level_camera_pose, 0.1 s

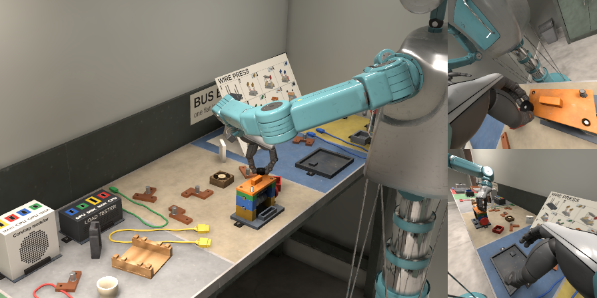R 451 810 1954, -9 82 -57, -99 0 15, 72, tips 15 3 124, 24 90 126, 7 90 125. L 122 876 1642, 0 100 0, -99 0 -14, 21, tips 16 -28 124, 24 -65 125, 6 -65 125. Base. Camera 1002, 1 44 90, 100 -1 0
R613703739491582443401500515072t500500500i500500500m500500500 L531719661500600500401500486021t500500500i500500500m500500500 B500500500

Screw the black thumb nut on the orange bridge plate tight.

R613703739491582443401500515073i500501500 L531719661500600499401500513006t500483495i499509497m500508497
